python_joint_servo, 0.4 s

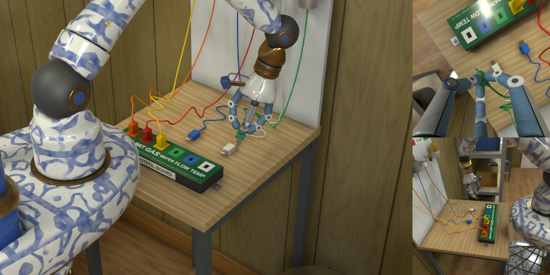R joints 2 46 -29 97 28 63 -74, 455 -145 838, -23 21 -95, 86 50 -10, 11, tips 0 -8 145, 15 7 145, -15 7 145. Torso joints 510. Camera -647 -910 1717, 65 52 -56, 62 -78 0
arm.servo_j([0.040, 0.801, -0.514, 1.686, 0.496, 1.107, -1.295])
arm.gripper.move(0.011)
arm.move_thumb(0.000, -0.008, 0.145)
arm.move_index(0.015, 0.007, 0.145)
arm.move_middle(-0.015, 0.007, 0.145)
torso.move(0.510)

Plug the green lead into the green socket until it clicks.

arm.servo_j([0.139, 0.668, -0.413, 1.901, 0.576, 1.003, -1.663])
arm.gripper.move(0.000)
arm.move_thumb(0.000, -0.005, 0.143)
arm.move_index(-0.003, 0.003, 0.136)
arm.move_middle(0.003, 0.003, 0.135)
